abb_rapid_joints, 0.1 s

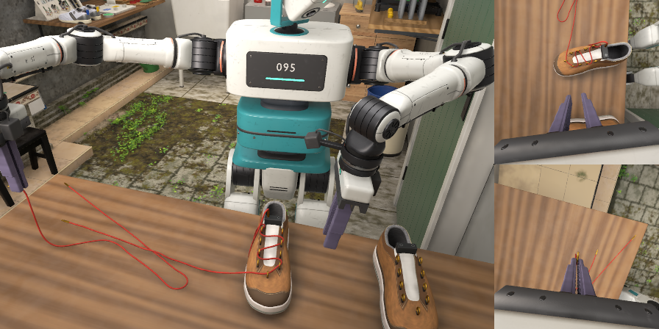R joints 113 61 -109 56 -81 97 87, 502 -555 189, 0 0 -100, -100 6 0, 5. L joints 111 27 -110 78 -64 78 136, 539 122 167, 0 -14 -99, -100 0 0, 24. Torso joints 317. Base. Camera 1118 31 695, -83 -11 -54, -14 99 1
T_ROB_R: MoveAbsJ [112.8,60.7,-109.5,55.7,-81.2,96.5,86.9], vmax, fine, tool0;
T_ROB_R: g_MoveTo 4.9;
T_ROB_L: MoveAbsJ [110.6,26.7,-109.9,77.8,-64.4,78.4,136.3], vmax, fine, tool0;
T_ROB_L: g_MoveTo 24.5;
Set_torso [317.3];
Set_base [0.0,0.0,0.0];

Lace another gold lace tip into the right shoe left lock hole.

T_ROB_R: MoveAbsJ [109.1,63.4,-109.9,54.8,-81.4,92.7,88.2], vmax, fine, tool0;
T_ROB_R: g_MoveTo 6.5;
T_ROB_L: MoveAbsJ [110.6,26.7,-109.9,77.7,-64.4,78.4,136.3], vmax, fine, tool0;
Set_base [-0.1,0.0,0.0];
